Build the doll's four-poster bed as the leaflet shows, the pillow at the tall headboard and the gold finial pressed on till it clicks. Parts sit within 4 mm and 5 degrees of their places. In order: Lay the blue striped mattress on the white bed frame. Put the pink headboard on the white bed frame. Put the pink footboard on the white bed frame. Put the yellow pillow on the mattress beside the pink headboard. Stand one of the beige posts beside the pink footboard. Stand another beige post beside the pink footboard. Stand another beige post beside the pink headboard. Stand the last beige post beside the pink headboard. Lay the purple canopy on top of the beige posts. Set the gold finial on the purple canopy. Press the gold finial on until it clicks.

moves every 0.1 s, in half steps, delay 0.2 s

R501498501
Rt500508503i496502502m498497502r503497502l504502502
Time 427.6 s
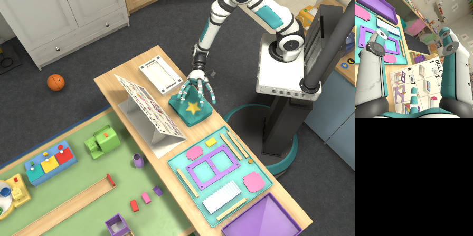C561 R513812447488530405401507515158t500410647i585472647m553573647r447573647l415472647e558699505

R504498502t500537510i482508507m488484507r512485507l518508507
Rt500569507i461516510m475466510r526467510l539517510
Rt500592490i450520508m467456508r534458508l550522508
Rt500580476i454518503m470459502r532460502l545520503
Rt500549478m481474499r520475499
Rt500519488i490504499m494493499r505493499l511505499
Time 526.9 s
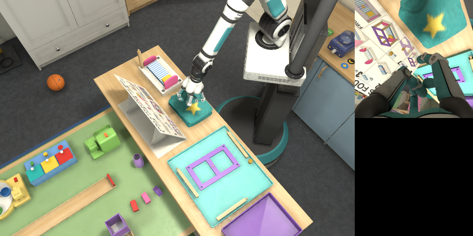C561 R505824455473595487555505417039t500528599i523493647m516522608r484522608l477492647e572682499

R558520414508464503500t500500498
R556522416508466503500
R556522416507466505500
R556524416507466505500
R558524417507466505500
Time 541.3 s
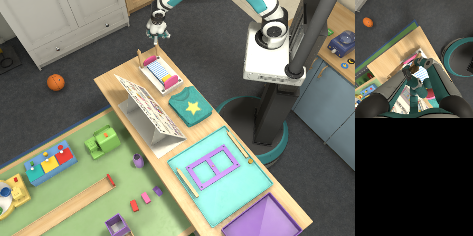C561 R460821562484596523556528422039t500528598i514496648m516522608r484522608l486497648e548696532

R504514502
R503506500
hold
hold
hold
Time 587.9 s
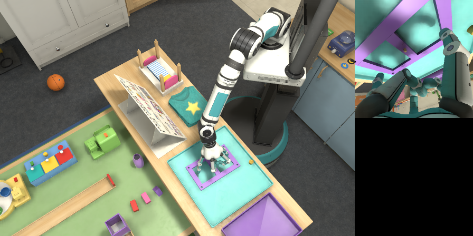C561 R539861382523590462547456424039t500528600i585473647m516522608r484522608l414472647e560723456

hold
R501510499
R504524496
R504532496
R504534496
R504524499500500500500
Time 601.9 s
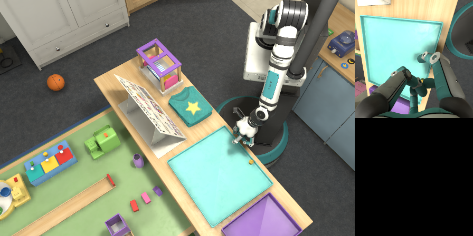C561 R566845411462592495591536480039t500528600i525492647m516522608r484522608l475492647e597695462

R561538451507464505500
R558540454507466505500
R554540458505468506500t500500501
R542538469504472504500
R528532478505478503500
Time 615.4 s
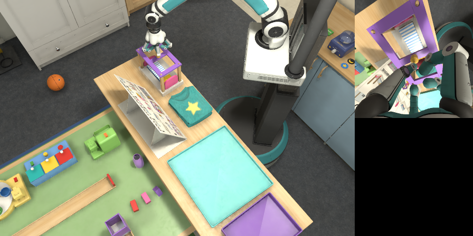C561 R464816531500600500573500432020t500500646i526492609m516522608r484522608l475492608e548695526

R501512501
R503510500
R504510502
R504512502
R504516502
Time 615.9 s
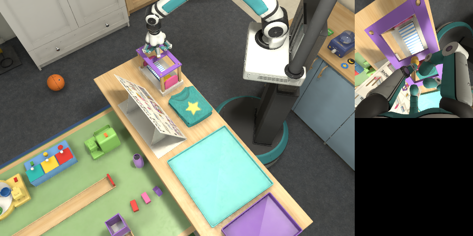C561 R464819532500600500573500432021t500501646i526492608m516522608r484522608l475492608e547696526

R504518502t500495503
R506520500
R506522500
R508524501
R510524499t500489507
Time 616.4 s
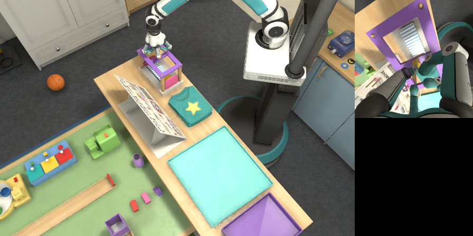C561 R463820532499600500573501432026t500509641i526492608m516522608r484522608l475492608e546697526

hold
Rt500487508
Rt500486509
Rt500484509
R511518498t500482510
R511500498t500482511
R513476499t500478512
R517446501500500503500t500480510
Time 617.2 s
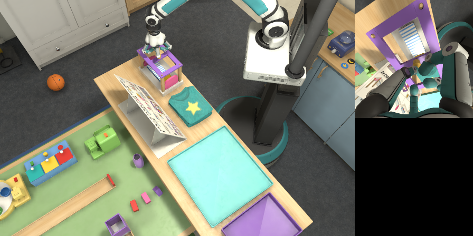C561 R464820532500600500573500432025t500506642i526492608m516522608r484522608l475492608e546697526

R524422500499500508500t500491503
R545412500500500516500t500506497
R565418498503500521500t500511495
R581432495503500527500t500512494
R588448494502500530500
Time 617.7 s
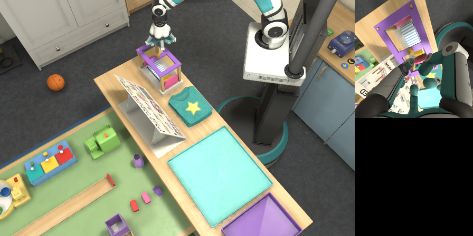C561 R471803531491600500573507432027t500490651i526492608m516522608r484522608l475492608e559687525

R590464496502500530500t500504498
R587476495502500530500
R574486496501500526500
R558492497500500518500
R533498501501500510500
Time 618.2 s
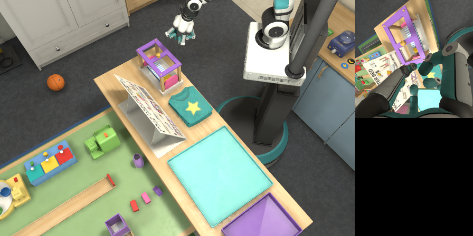C561 R494792529463593503568529432020t500500646i526492608m516522608r484522608l475492608e595673522

hold
R500500503
hold
hold
Rt500489505i503499510m502502510r498502510l497499510
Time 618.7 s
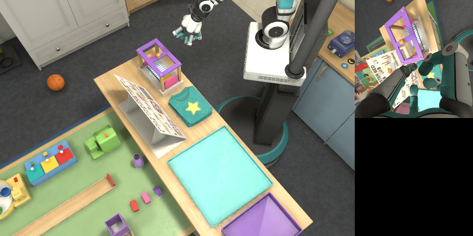C561 R499791529457590503566534432020t500500646i526492608m516522608r484522608l475492608e606672521

Rt500461510i517495529m511514529r490514529l483494529
Rt500436507i542486538m526535538r474535538l458486538
Rt500427497i551483529m532543529r469543529l449483529
Ri545485512m528538512r472538512l455485512
Ri525492500
Rt500487495i510497498m506509498r493509498l489497498
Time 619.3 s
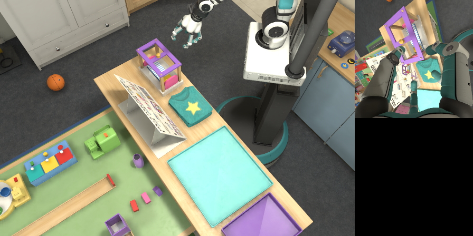C561 R499791529457590503566534432106t500442656i560481647m537551646r463551647l440481646e606672521

Rt500493497i503499499m502503499
Rt500494498
hold
Rt500499500
Rt500501500
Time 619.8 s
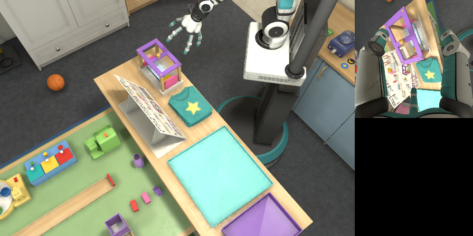C561 R499791529457590503566534432158t500411647i585472647m553573647r447572647l415473646e606672521

hold
hold
hold
hold
hold
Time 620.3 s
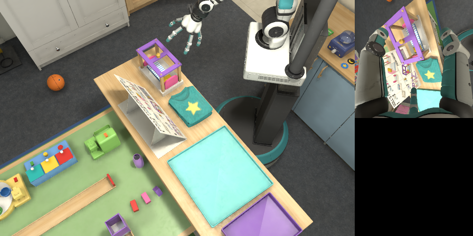C561 R499791529457590503566534432158t500410647i586472647m553573646r447573647l415473646e606672521

hold
hold
hold
hold
hold
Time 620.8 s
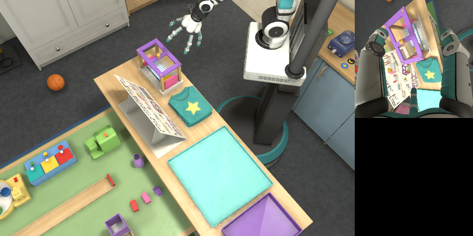C561 R499791529457590503566534432158t500410647i586472647m553573646r447573647l415473646e606672521

done
